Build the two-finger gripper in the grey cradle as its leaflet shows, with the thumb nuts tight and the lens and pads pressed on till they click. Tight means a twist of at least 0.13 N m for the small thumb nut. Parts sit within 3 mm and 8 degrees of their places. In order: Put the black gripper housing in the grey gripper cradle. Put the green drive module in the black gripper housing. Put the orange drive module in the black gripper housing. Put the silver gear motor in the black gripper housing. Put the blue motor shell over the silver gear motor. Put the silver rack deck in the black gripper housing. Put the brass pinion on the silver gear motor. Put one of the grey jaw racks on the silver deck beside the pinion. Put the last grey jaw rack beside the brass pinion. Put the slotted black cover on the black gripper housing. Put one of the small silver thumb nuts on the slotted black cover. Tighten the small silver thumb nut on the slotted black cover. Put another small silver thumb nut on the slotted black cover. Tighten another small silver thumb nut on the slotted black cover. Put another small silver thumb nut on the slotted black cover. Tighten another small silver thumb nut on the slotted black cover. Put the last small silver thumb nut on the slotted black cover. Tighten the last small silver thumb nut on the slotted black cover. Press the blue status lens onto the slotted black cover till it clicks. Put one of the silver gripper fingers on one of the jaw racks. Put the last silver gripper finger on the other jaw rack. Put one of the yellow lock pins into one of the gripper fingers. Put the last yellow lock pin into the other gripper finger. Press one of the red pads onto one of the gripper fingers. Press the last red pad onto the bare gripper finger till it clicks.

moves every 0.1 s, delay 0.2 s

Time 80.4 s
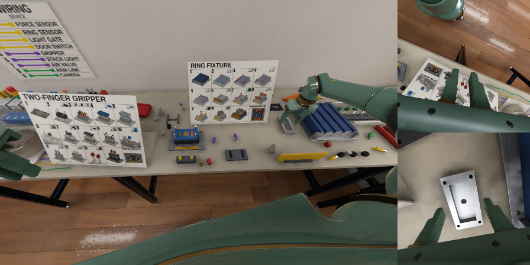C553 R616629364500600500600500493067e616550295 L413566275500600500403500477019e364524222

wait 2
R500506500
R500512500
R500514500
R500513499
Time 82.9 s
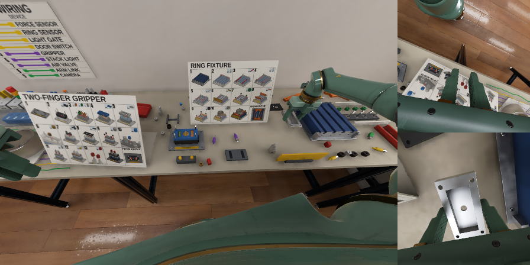C553 R617621364500600500600500498056e618547294 L413566275500600500403500477019e364524222

R465475494499481500500
R452489492500481500500
R446496490500482500500
R445498489499483501500e493497509
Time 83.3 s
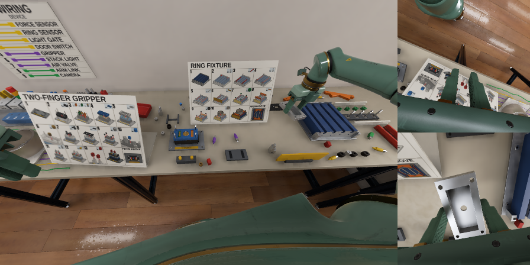C553 R605607362500600500597500525056e621541291 L413566275500600500403500477019e364524222

R444499490499482501500
R444499490500482501500
R444500489500482500500
R445499490500483500500
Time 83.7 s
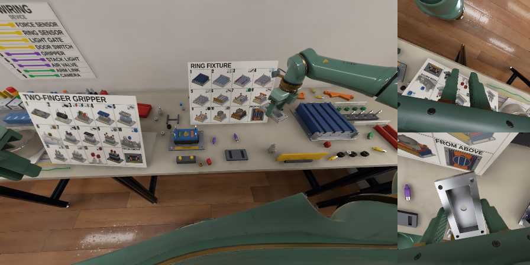C553 R581607358500600500587500550056e618541295 L413566275500600500403500477019e364524222

R445499490500483501500
R445499490499482501500
R445499489499482500500
R445499490500483500500
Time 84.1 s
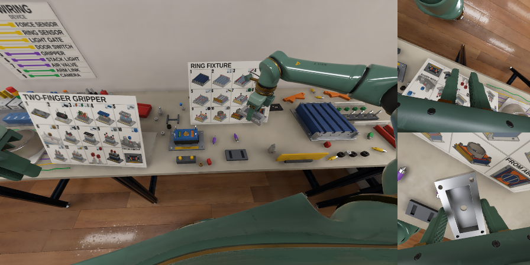C553 R557607353500600500570500571056e611541302 L413566275500600500403500477019e364524222

R445499490500483501500
R446498490500482501500
R446498490500482501500
R445499490501483501500
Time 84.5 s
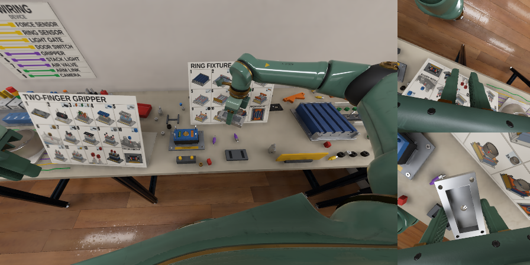C553 R533607349500600499549500587056e597542312 L413566275500600500403500477019e364524222

R445499490501483500500
R446499490500482500500
R447498490500483501500
R451500491500484501500
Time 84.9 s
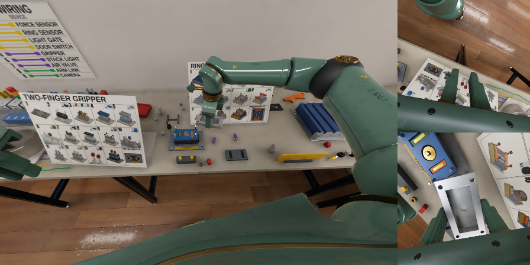C553 R508607345501600500523500597056e579543320 L413566275500600500403500477019e364524222

R463505493500486501500
R476510495501489500500
R489508498501494500500
R497502499500498501500
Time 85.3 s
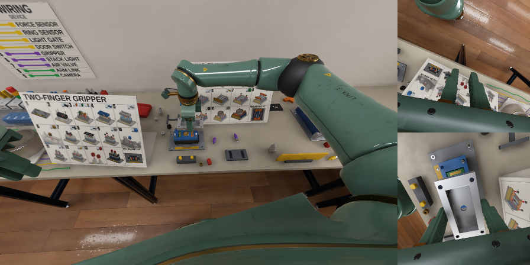C553 R490608341500600499501501600056e561543323 L413566275500600500403500477019e364524222

hold
R501499500500500500500
hold
hold
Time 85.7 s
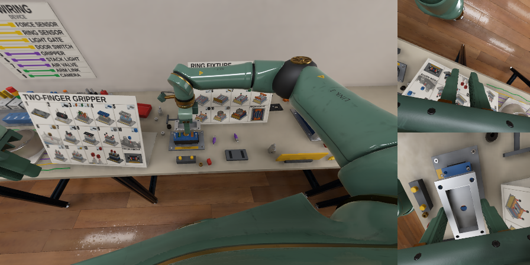C553 R488610341500600500497500600056e558544323 L413566275500600500403500477019e364524222

R499500499
R497502499
R496503499
R496502499
